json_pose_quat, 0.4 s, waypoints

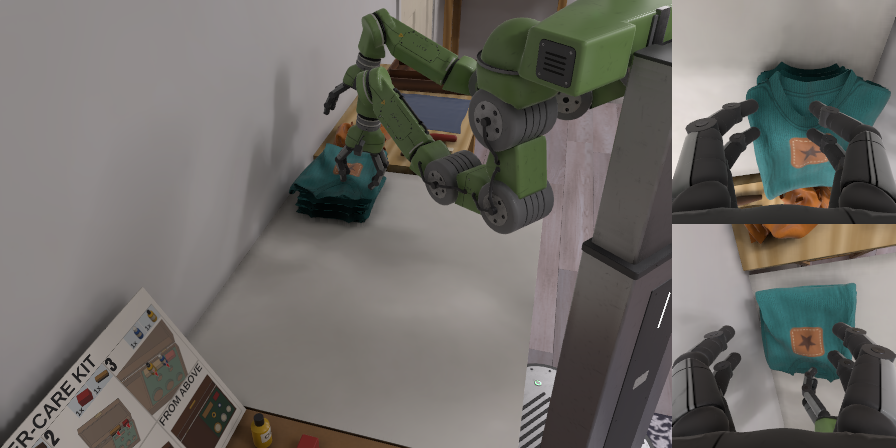R 679 133 205, 22 22 -95, -81 -50 -30, 110, tips 18 -63 147, 18 63 147, -18 62 147, -18 -63 147. L 542 208 111, 14 11 -98, 78 61 18, 56, tips 18 35 147, 18 -37 146, -18 -37 146, -18 37 146. Base. Camera -579 984 916, 70 -43 -57, -56 -83 -5
{"right": {"position": [0.679, 0.133, 0.205], "rotation": [0.150, -0.865, 0.476, -0.046], "gripper": 0.110, "thumb": [0.018, -0.063, 0.147], "index": [0.018, 0.063, 0.147], "middle": [-0.018, 0.062, 0.147], "ring": [-0.018, -0.063, 0.147]}, "left": {"position": [0.542, 0.208, 0.111], "rotation": [0.036, 0.437, 0.895, 0.081], "gripper": 0.056, "thumb": [0.018, 0.035, 0.147], "index": [0.018, -0.037, 0.146], "middle": [-0.018, -0.037, 0.146], "ring": [-0.018, 0.037, 0.146]}, "base": [0.000, 0.000, 0.000]}

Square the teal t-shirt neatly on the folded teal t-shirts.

{"right": {"middle": [-0.018, 0.063, 0.147]}, "left": {"position": [0.535, 0.203, 0.106], "rotation": [0.036, 0.437, 0.895, 0.080], "gripper": 0.041, "thumb": [0.018, 0.027, 0.147], "index": [0.018, -0.028, 0.146], "middle": [-0.018, -0.028, 0.146], "ring": [-0.018, 0.027, 0.146]}}
